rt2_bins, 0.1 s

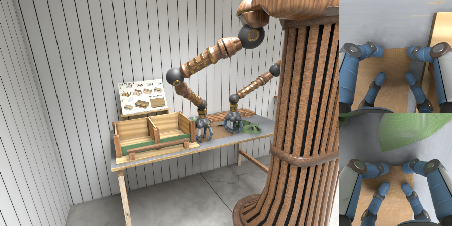R 518 13 18, 0 0 -100, -70 72 0, 44, tips 0 -32 179, 33 -1 178, 0 32 178, -30 0 178. L 496 314 19, 0 0 -100, -69 72 0, 70, tips 0 44 179, 45 0 179, 0 -46 179, -44 0 179. Base. Camera -762 952 683, 92 -27 -30, -30 -95 -7

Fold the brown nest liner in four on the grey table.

0 128 128 128 128 128 128 255 128 131 126 123 129 126 128 123 125 133 127 125 128 128 128 128 128 128 155 128 128 128 127 128 128 128 129 128 128 128 128 128 128 128
